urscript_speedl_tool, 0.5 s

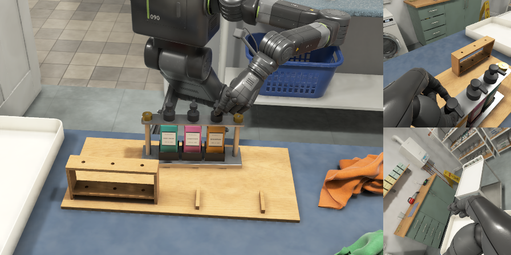R -408 396 1276, 15 18 -97, -98 17 -12, 96, tips 15 -12 123, 21 106 124, 4 106 125, -13 107 122, -28 104 102. L 96 739 1112, -48 86 19, 36 -1 93, 11, tips 15 -27 125, 15 -62 125, 7 -45 63, -10 -43 56, -22 -41 51. Base. Camera 933, 2 59 81, 100 -3 0

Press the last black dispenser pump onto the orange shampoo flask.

speedl(in_tool([0.000, 0.000, 0.000, 0.00, 0.00, 0.00]), a=5) # right
rq_move(0) # right
set_thumb([0.000, 0.000, 0.000]) # right
set_index([0.000, 0.000, 0.000]) # right
set_middle([0.000, 0.000, 0.000]) # right
set_ring([0.000, 0.000, 0.000]) # right
set_little([0.000, 0.000, 0.000]) # right
speedl(in_tool([-0.045, 0.029, -0.158, 0.00, 0.00, 0.00]), a=5) # left
rq_move(118) # left
set_thumb([0.000, 0.039, 0.000]) # left
set_index([0.000, -0.044, 0.001]) # left
set_middle([0.000, -0.001, 0.016]) # left
set_ring([0.000, 0.001, 0.007]) # left
set_little([-0.001, 0.002, 0.009]) # left
set_base([0.000, 0.000, 0.000])
